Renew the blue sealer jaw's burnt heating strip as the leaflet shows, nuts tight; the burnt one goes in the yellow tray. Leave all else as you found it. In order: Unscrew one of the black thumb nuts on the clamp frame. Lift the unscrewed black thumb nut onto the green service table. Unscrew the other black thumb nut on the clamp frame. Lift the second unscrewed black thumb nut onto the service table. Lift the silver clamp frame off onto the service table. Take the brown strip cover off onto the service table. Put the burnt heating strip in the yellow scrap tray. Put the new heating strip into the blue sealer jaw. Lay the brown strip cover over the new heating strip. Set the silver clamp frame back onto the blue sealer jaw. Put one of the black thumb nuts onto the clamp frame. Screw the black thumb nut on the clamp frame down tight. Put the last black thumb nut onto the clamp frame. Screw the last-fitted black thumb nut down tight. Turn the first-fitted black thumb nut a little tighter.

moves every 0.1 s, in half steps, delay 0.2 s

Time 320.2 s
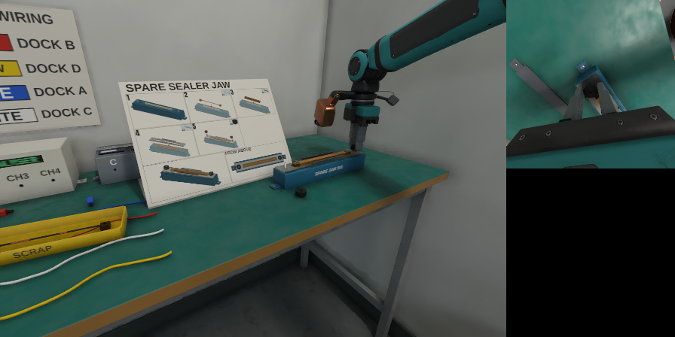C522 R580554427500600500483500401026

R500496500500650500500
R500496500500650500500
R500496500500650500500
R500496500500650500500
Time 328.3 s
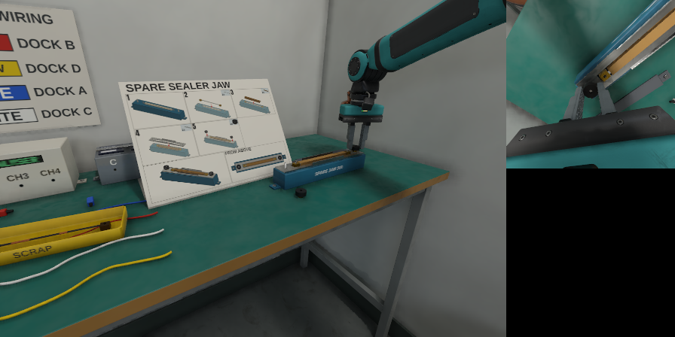C522 R580554427500600500403500523026

R500498500500648500500
R502498499500648500500
R502498499500650500500
R502498499500650500500
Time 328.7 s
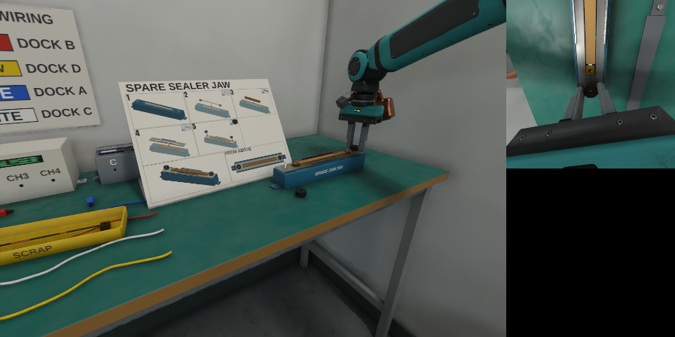C522 R580554427500600500449500586026

R502498499500650500500
R502498499499650498500
R502498499499650498500
R502498499499642498500
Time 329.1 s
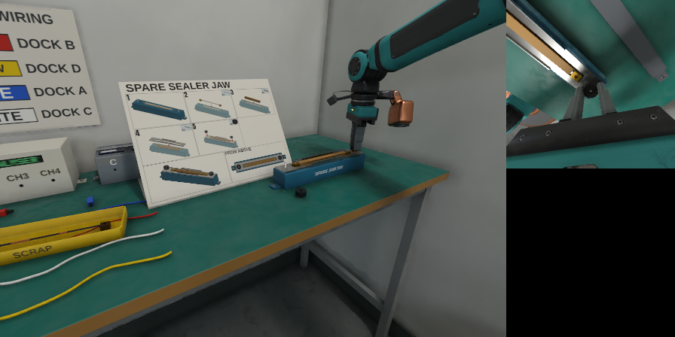C522 R580555427499600500527500596026

R502498499500604500500
R502498499500560500500
hold
R502498499500508500500
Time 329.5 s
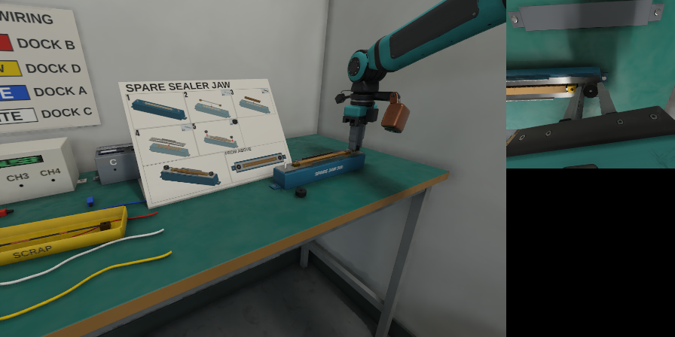C522 R580555427500600500583500555026

hold
hold
hold
R500498497500492500510
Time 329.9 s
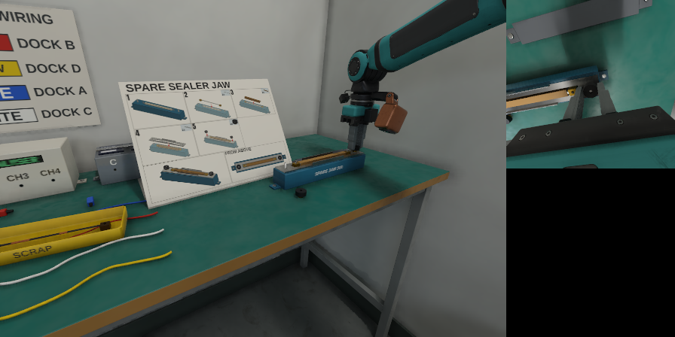C522 R580555427500600500587500550026

R500498497500478500508
R500498497500440500500
R500498497500400500500
R500498497500370500500
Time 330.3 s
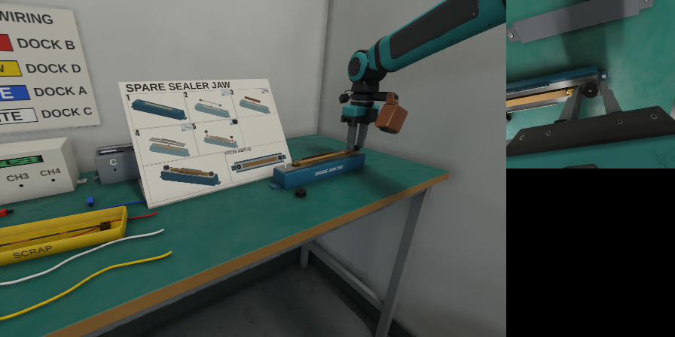C522 R580555427500600500581500558034

R500496497500356500500
R499496498500352500500
R499496498500350500500
R499498498503350500500
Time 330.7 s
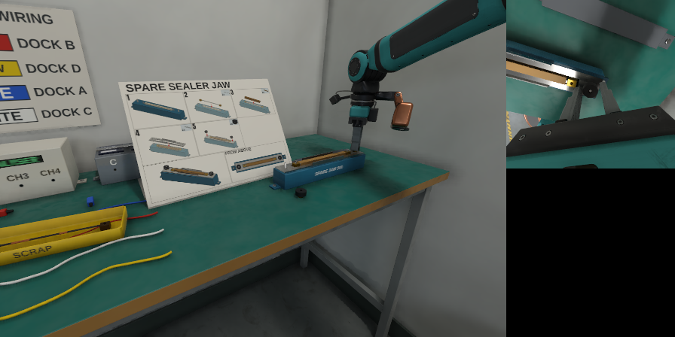C522 R580555427500600499532501595034

R500498497501350502500
R500498497501350502500
R502498499500350500500
R502498499503350500500
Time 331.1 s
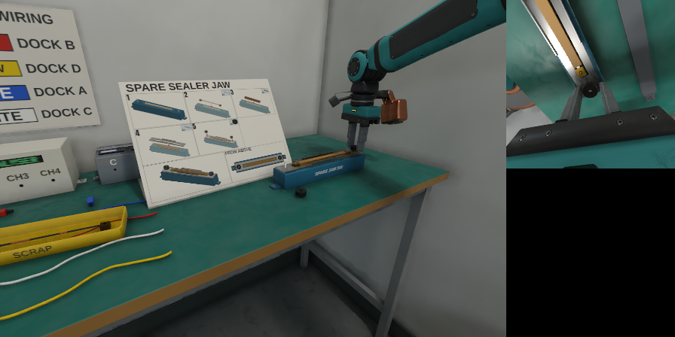C522 R580555427500600499453500588034

R500496497503350500500
R500496497501350502500
R500496497500350500500
R499498498500350500500
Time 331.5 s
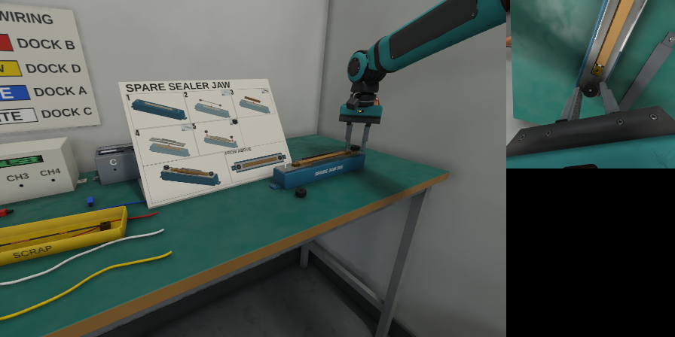C522 R580555427500600500401500516034

R500498497500352500500
R500498497501352502500
R500498497501350502500
R500498497501350502500
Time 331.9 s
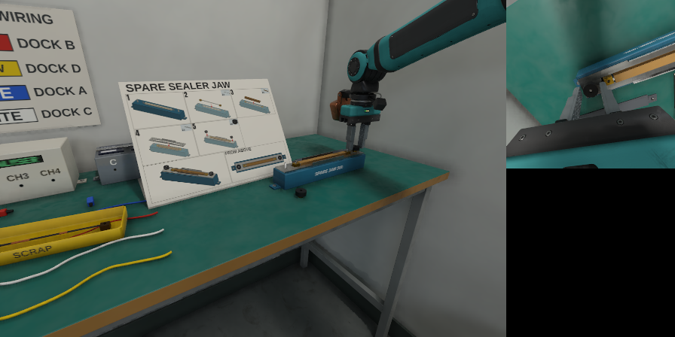C522 R580555427500600500414500448034

R499498498500350500500
R499498498500350500500
R500498500500350500500
R502496499500350500500
